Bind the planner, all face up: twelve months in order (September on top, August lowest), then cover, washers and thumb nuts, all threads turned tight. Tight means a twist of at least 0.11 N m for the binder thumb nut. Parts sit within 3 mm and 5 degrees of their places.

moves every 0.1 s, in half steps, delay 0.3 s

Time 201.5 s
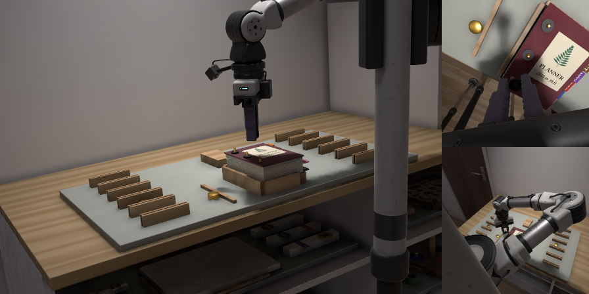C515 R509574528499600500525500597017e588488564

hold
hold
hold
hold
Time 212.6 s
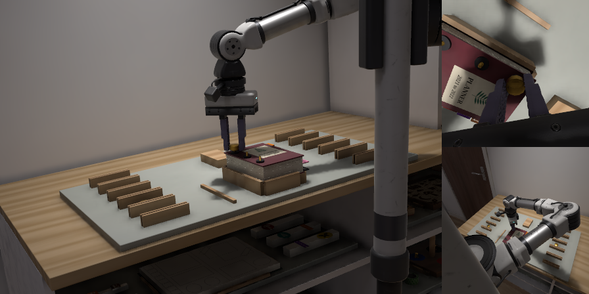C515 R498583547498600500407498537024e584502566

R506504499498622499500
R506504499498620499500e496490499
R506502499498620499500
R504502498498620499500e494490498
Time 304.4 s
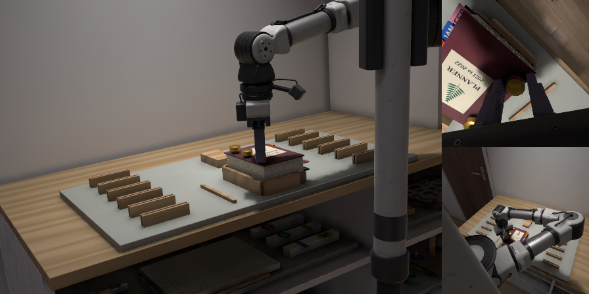C515 R511584526499600502499502400031e590510567

hold
hold
hold
hold
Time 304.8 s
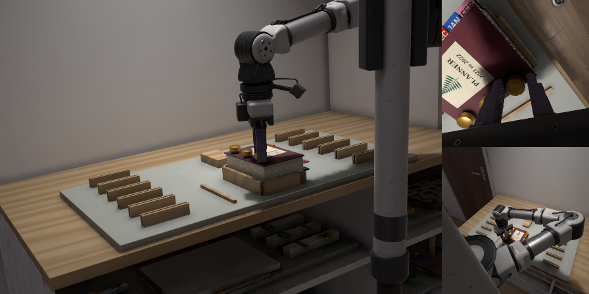C515 R511584526498600502506502400031e590510567

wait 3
R500500500499546502500
R500500500499592502500e502506501
R500500500499618502500
R500500500499620502500e502508501
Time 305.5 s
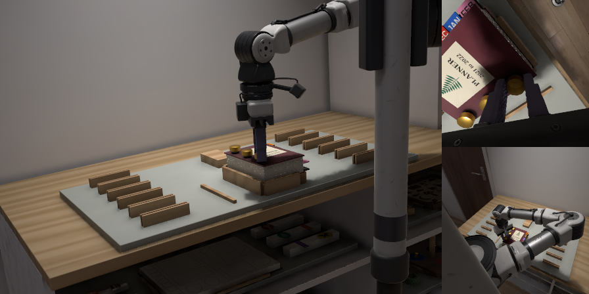C515 R511584526498600502506502400024e590510567

R500500500498620503500
R500500500498620503500
R500500500498620503500e506516499
R500500500498620503500
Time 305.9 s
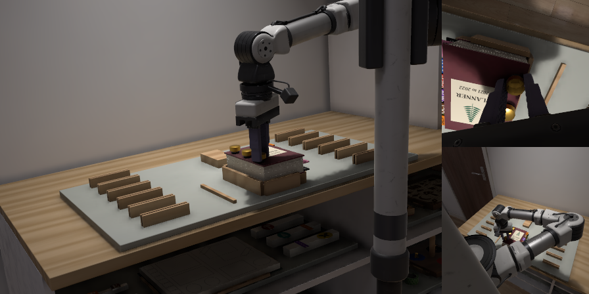C515 R511584526499600502439501421024e590512567

R500500500498618503500e507514500
R500500500498618503500
R500500500498620503500
R500500500499620502500e503516500
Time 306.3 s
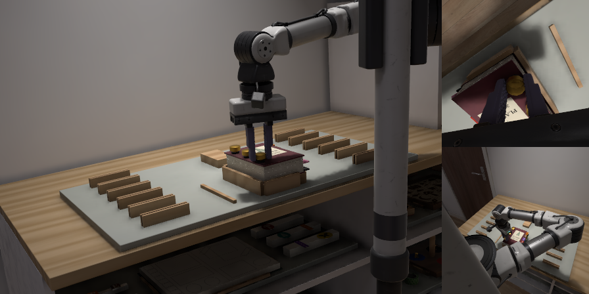C515 R511584526499600502400499492024e591515567

R500500500499620502500
R500500500499620502500
R501500498499620502500e504520498
R501500498498618503500
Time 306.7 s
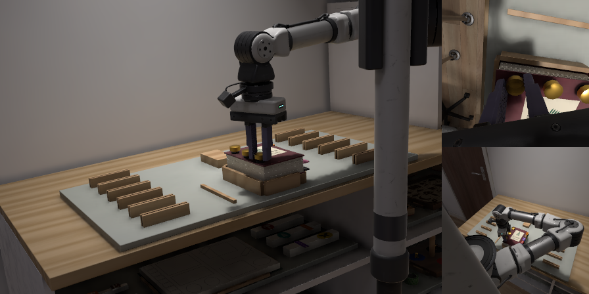C515 R511584526498600501427498569024e591519567

R501500498498618503500e502518497
R501500498499620502500
R501500498499620502500
R501500498498620503500e504526495
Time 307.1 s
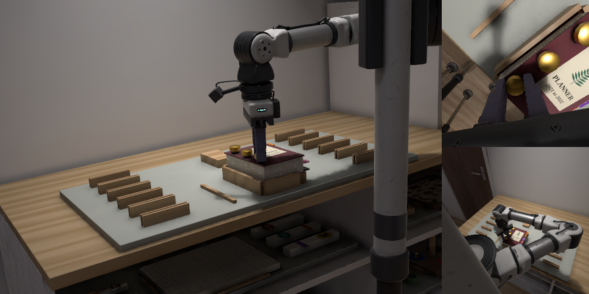C515 R511584526498600502502498600024e592523567

R501500498498618503500
R500500497498618503500e504526495
R500500497498620503500
R500500497496616505500e505528494
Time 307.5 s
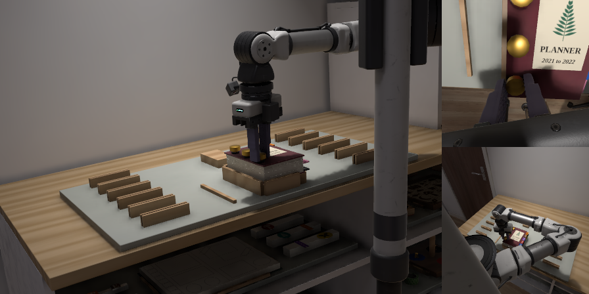C515 R511584526498600503575499566024e592528566

R500500497496598505500
R500500497498576503510
R500500497499544502507
hold
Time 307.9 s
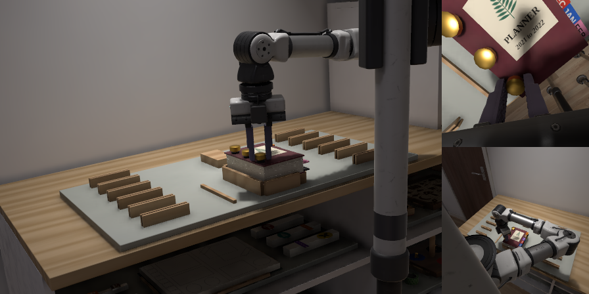C515 R511584526499600502599501489024e592533565

hold
hold
hold
R500500500500492500500
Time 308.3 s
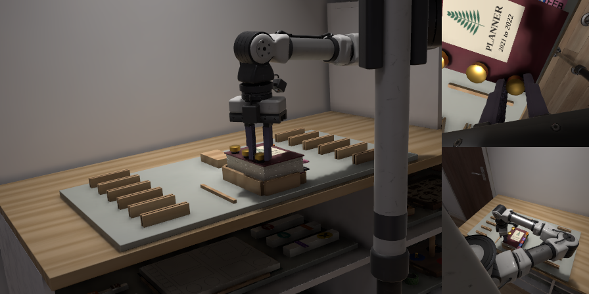C515 R511584526499600502589502455025e592536564

R500500500500454500500e500482503
R500500500501412498500
R500500500501386498500
R500500500501380498500e502470507
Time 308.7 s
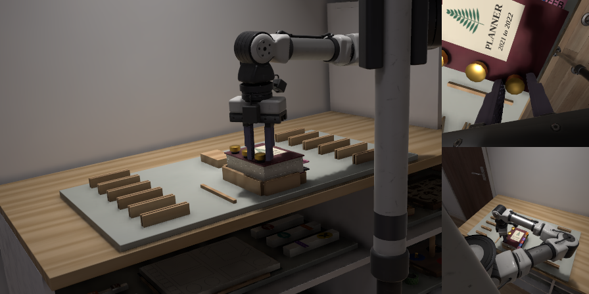C515 R511584526498600502590502457031e592536564

R500500500501380498500
R500498500501380498500
R500498500501380498500e498472503
R500500500501382498500
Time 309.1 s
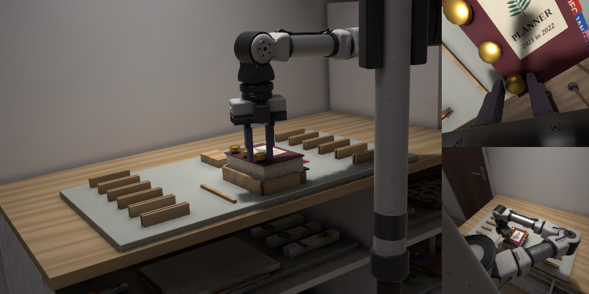C515 R511584526498600502597501525031e592531566

R502500501502382497500
R500500500502380497500e498476503
R499500502501380498500
R500500500501380498500e499476502
